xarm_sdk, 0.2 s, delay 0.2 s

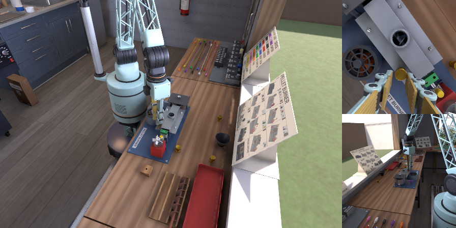R -436 -415 112, 0 -1 -100, -71 -70 1, 30. Base. Camera -1151 -692 823, 72 21 -66, 30 -95 3
arm.set_servo_cartesian([-436.0, -415.0, 111.7, 179.6, -0.1, -45.3])
arm.set_gripper_position(143)
base.move(0.0, 0.0, 0.0)

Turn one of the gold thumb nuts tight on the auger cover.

arm.set_servo_cartesian([-420.1, -436.5, 111.8, 179.9, 0.1, -45.4])
arm.set_gripper_position(142)
base.move(0.1, 0.0, 0.0)
